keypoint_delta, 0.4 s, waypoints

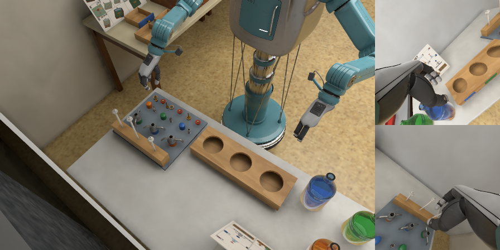R -221 815 783, -3 100 -2, -73 -4 -68, 17, tips 15 23 124, 16 68 125, 6 43 74. L 333 839 537, -1 100 0, 67 1 75, 37, tips 15 -21 124, 23 -73 125, 6 -74 125. Base. Camera 1896, -7 82 57, 100 9 0

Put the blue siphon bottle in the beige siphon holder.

R498503496492500490506500504t499502500i500499500m500500500 L547520419504500503498499490t500504500i500496500m500498500 B500500500
